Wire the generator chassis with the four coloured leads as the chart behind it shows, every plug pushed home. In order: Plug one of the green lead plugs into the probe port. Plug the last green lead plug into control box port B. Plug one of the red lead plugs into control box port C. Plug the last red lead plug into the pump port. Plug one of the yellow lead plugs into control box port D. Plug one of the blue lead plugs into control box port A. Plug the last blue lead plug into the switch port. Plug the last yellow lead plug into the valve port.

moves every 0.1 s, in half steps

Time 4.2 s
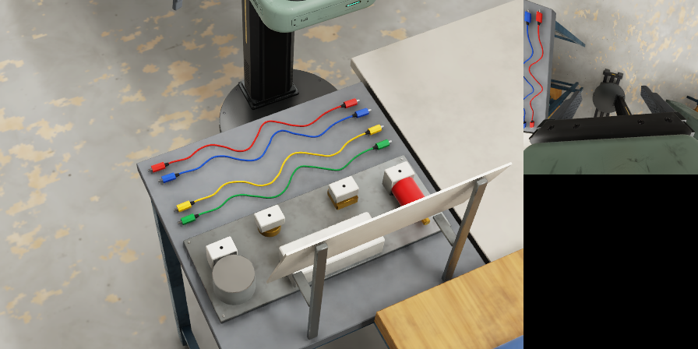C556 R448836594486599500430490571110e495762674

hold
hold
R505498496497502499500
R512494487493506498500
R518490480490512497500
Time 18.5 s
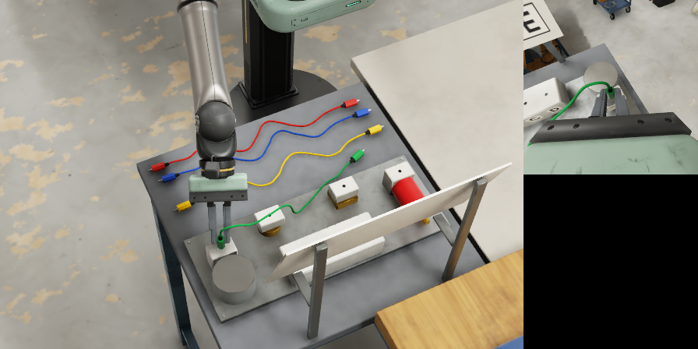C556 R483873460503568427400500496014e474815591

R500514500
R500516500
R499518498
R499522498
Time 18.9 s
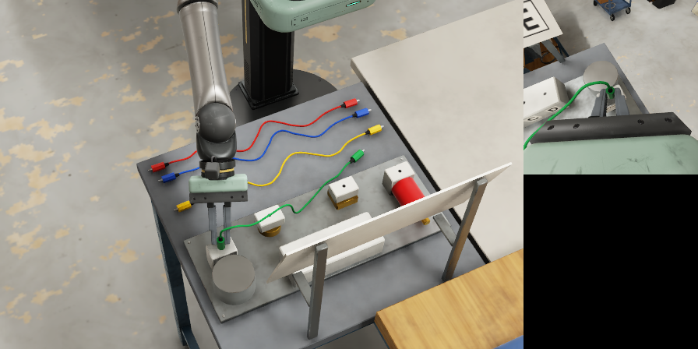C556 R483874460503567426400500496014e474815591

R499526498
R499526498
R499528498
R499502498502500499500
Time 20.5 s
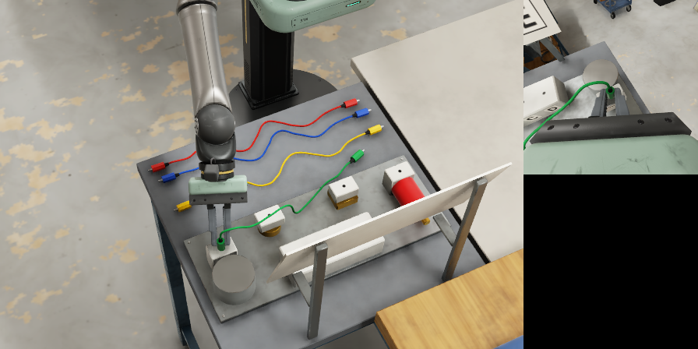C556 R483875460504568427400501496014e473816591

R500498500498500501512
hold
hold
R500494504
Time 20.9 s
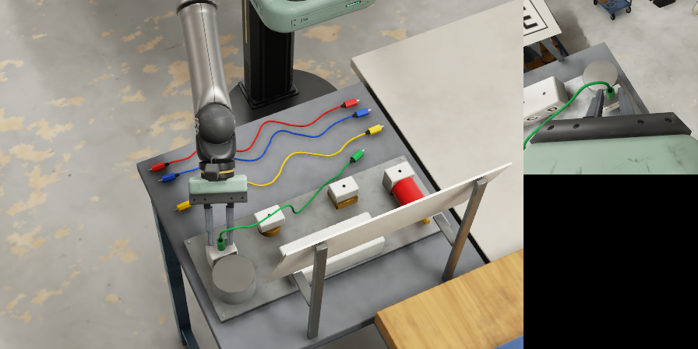C556 R483874460503567426400500496026e473815591

R499480513
R501466523502502499500
R504454533506502498500
R512450536511504496500
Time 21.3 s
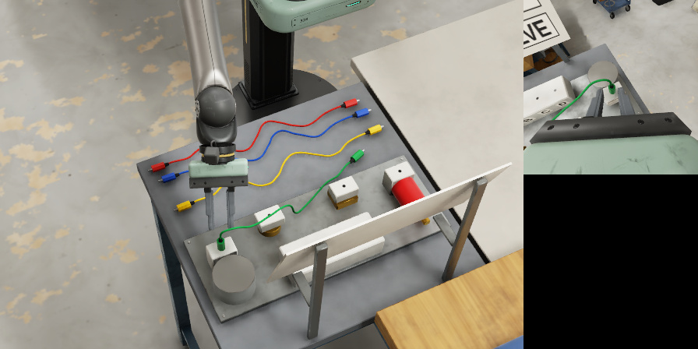C556 R483866466503569428400502497026e472809595

R516450541519510493500
R530456542526514490500
R538460547533518485500
R553468552538520483500
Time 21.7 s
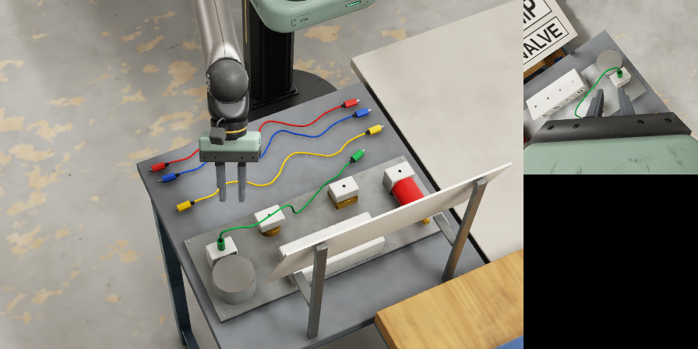C556 R490856476503583444401510510026e476800598

R565476560541520484500
R578482566541520484500
R588492570540522482500
R597502576540522482500
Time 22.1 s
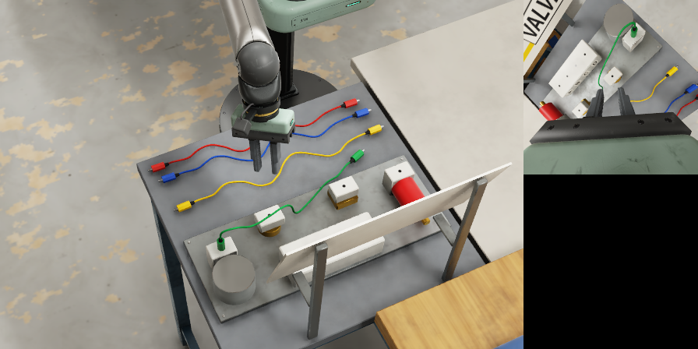C556 R508853491508595470406517530026e485795597

R602512578541520484500
R604520579541520484500
R606530578540520482500e518506484
R603538575540520482500e502526478
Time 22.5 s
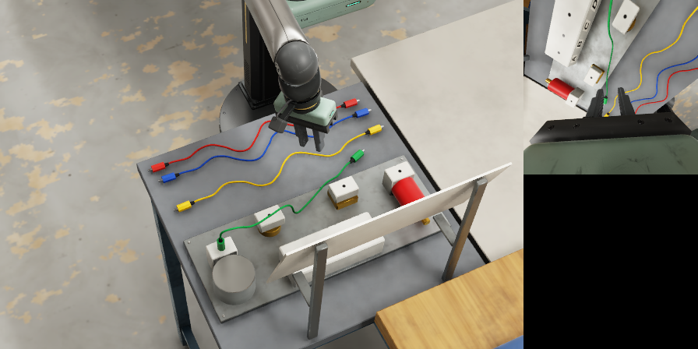C556 R531858508517598497415517549026e490793595

R599544571540522482500e489546468
R589548562540522482500e483562462
R575554554540520482500e482572460
R563558544540520482500e479586459
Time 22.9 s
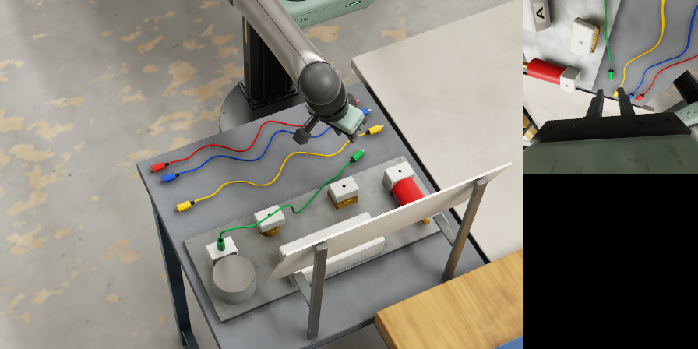C556 R549869521532592522426509566026e487805588

R547556533538520483500e480592461
R532552520533516485500e487582468
R520546512523512489500e487570479
R509536505515508494500e490552487
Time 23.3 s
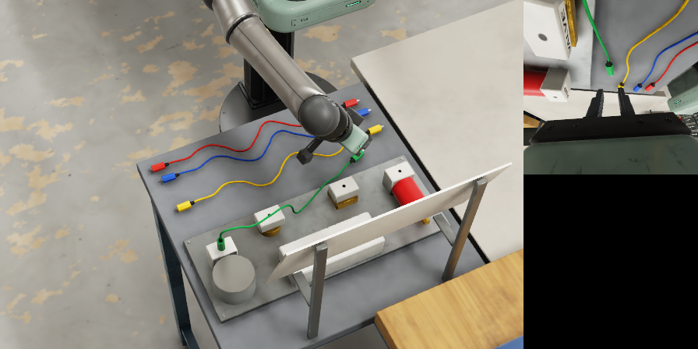C556 R555880525544582537434500576026e484823581

R501524502
R503512501
hold
R500502500
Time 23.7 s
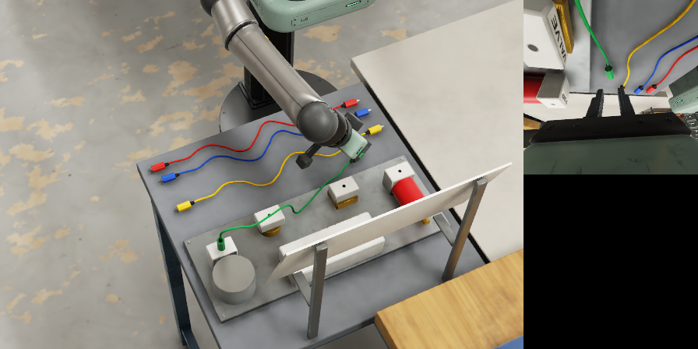C556 R556882526544581538435500576026e483826580

hold
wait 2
R498518501502494495500
R497536499506488493500
R497542499504490494500
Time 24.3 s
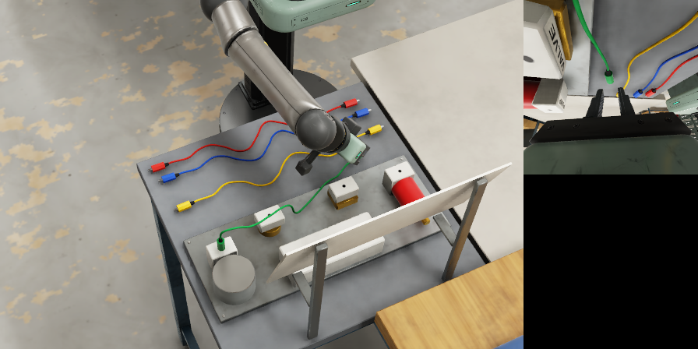C556 R555886525545579542432500573026e484830579

R500538500501492497500
R498532501
R502526499
R500514500
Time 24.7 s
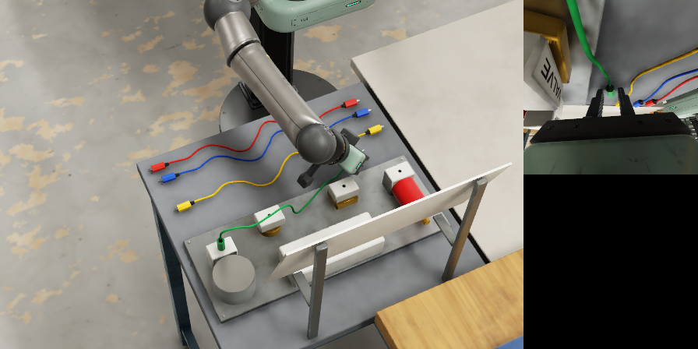C556 R555893526544578544429500571026e485835578

hold
R500502500
R500502500500500500474
hold
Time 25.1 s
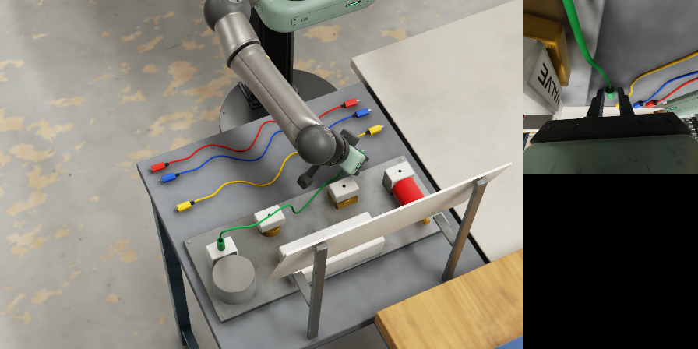C556 R555894526544578544429500570014e485835577

hold
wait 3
R500490500
R499476498
R498462494494498500500
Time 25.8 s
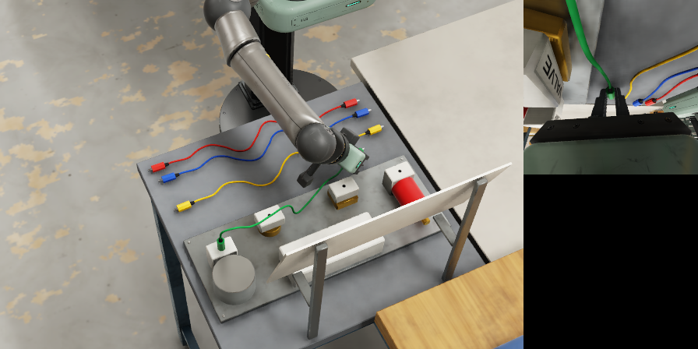C556 R555891525544578544429500571014e485834578

R495458487484492504500
R491454478473486508500
R489452468461480511500
R484454455452476515500
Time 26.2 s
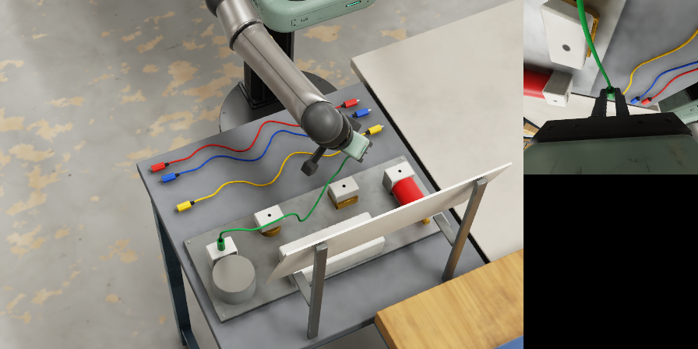C556 R553881520536588531422510562014e486824580

R482456443448476516500
R479460431448474514500e505464513
R475462422448474514500
R476466413446474515500
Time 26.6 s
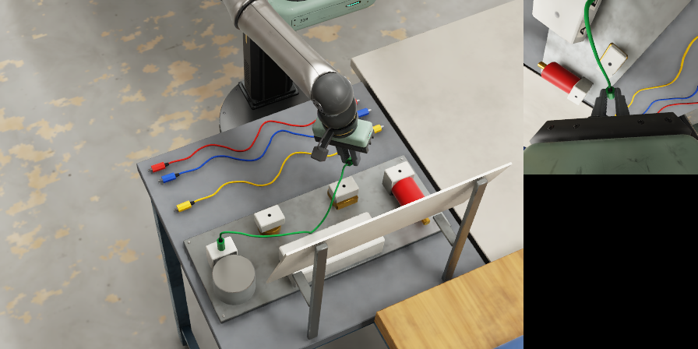C556 R548872506522598500410520539014e488815583

R477470410446474515500
R477478408446474515500
R479484409446476515500
R484490416446476515500
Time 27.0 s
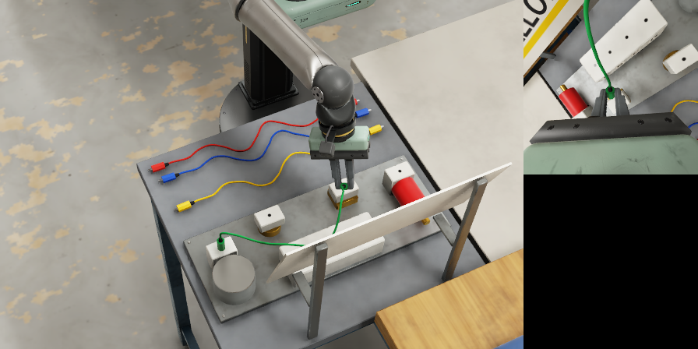C556 R544867485514592464403519511014e488812584

R486496422446474515500
R490502431446474515500
R494508442449476514500e476514505
R500510457459480512500
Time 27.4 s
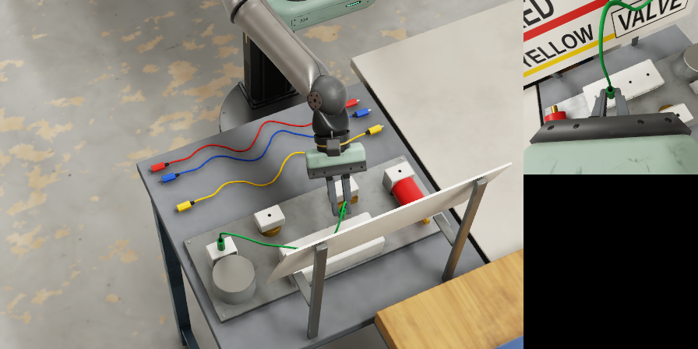C556 R542866470514573433401507486014e484814585

R501512470471486507500
R502508482484492502500
R501508491494496500500
R500506496
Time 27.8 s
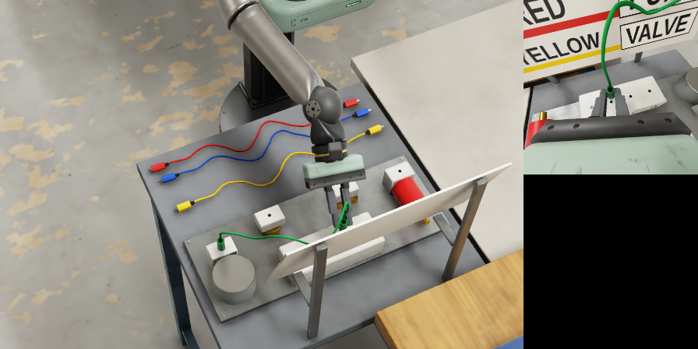C556 R542868465517563424402501478014e483815585

hold
hold
hold
hold
